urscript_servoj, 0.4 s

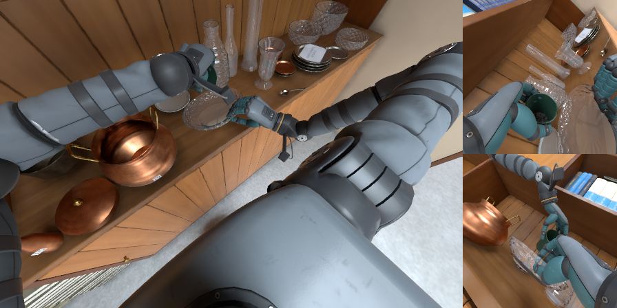R joints 11 100 -71 121 72 60 -12, 370 -267 894, 76 36 -54, 44 32 84, 0, tips 17 41 122, 20 58 124, 2 50 124, -13 52 122, -27 55 109. L joints 97 -4 -93 86 40 -48 51, 473 -244 989, 45 -20 -87, -44 80 -41, 59, tips 15 -11 124, 21 -85 125, 3 -86 125, -13 -83 122, -28 -82 109. Torso joints 660. Camera 105 -45 1282, 37 -30 -88, -63 -77 0
servoj([0.1980, 1.7471, -1.2393, 2.1062, 1.2497, 1.0433, -0.2048]) # right
rq_move(255) # right
set_thumb([0.017, 0.041, 0.122]) # right
set_index([0.020, 0.058, 0.124]) # right
set_middle([0.002, 0.050, 0.124]) # right
set_ring([-0.013, 0.052, 0.122]) # right
set_little([-0.027, 0.055, 0.109]) # right
servoj([1.6985, -0.0739, -1.6249, 1.5033, 0.7055, -0.8448, 0.8921]) # left
rq_move(98) # left
set_thumb([0.015, -0.011, 0.124]) # left
set_index([0.021, -0.085, 0.125]) # left
set_middle([0.003, -0.086, 0.125]) # left
set_ring([-0.013, -0.083, 0.122]) # left
set_little([-0.028, -0.082, 0.109]) # left
set_torso([0.660])

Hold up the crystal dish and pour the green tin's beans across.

servoj([0.1963, 1.7412, -1.2428, 2.1025, 1.2450, 1.0576, -0.2105]) # right
set_thumb([0.015, 0.070, 0.106]) # right
set_index([0.020, 0.040, 0.116]) # right
set_middle([0.004, 0.040, 0.118]) # right
set_ring([-0.012, 0.052, 0.122]) # right
set_little([-0.027, 0.053, 0.109]) # right
servoj([1.6317, -0.1190, -1.6034, 1.4039, 0.6749, -0.8123, 0.7879]) # left
rq_move(139) # left
set_thumb([0.015, -0.045, 0.117]) # left
set_index([0.020, -0.068, 0.123]) # left
set_middle([0.005, -0.074, 0.124]) # left
set_ring([-0.012, -0.077, 0.121]) # left
